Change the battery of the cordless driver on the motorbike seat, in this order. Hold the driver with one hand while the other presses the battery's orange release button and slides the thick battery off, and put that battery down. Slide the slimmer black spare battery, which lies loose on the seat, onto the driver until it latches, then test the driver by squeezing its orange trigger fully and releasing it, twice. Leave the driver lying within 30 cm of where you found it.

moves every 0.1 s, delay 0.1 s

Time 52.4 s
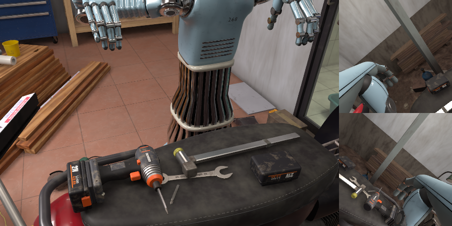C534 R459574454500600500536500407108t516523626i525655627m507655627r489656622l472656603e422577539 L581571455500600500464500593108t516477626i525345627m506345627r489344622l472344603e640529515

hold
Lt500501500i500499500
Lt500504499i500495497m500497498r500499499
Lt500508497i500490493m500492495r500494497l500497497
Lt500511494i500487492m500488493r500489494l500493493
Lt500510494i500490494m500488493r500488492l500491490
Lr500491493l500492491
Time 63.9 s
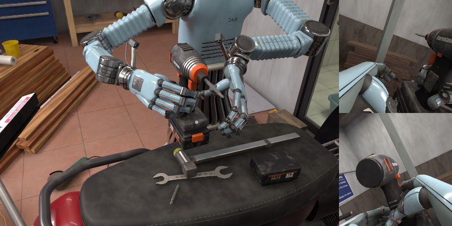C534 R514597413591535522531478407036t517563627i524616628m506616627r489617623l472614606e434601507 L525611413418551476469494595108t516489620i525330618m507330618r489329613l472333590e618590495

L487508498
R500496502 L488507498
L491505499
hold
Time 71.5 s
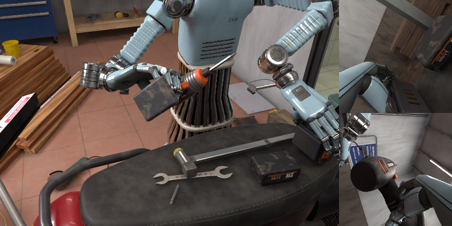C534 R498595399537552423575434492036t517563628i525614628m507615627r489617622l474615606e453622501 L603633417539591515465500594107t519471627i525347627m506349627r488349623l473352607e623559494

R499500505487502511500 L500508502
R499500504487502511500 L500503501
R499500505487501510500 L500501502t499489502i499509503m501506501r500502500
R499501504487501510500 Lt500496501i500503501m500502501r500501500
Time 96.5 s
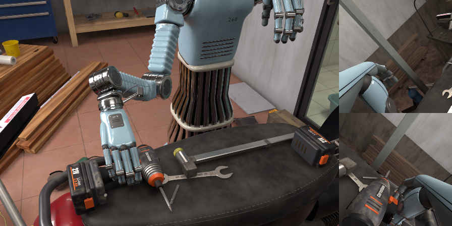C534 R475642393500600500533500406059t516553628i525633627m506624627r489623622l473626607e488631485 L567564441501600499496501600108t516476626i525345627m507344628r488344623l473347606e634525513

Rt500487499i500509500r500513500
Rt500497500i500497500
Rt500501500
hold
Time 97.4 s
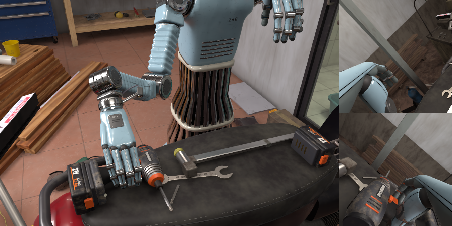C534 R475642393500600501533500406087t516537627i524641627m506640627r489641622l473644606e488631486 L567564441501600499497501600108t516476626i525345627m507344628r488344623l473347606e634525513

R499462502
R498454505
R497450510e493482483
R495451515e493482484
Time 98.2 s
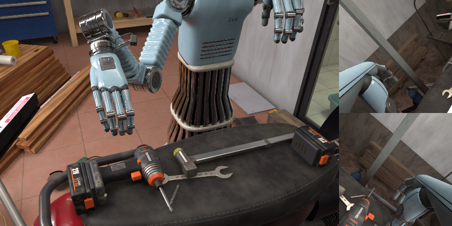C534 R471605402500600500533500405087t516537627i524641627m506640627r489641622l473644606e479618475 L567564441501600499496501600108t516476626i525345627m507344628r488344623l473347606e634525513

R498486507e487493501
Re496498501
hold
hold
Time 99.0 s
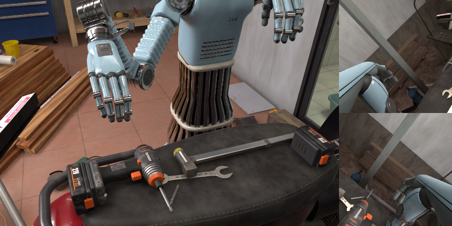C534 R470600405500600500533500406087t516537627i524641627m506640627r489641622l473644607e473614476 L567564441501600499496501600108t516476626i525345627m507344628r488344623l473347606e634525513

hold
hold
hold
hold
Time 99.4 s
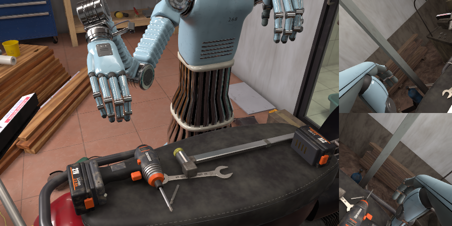C534 R470600405500600500533500406087t516537627i524641627m506640627r489641622l473644607e473614476 L567564441501600499496501600108t516476626i525345627m507344628r488344623l473347606e634525513

done
